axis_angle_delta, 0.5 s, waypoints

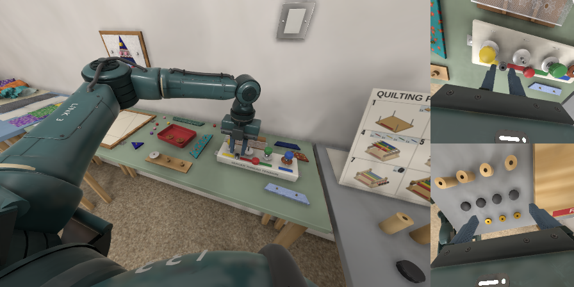R 314 -475 141, 0 0 -100, 0 -100 0, 110. L 482 87 71, 0 0 -100, 1 -100 0, 27. Base. Head 21 40. Camera 109 30 405, 72 27 -64, 35 -94 0

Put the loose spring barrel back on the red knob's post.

right position: 0.0 0.0 0.0
left position: 0.0 -0.1 -2.1; rotation: -0.09 -0.88 0.47 0.1
base: 0.0 0.0 0.0
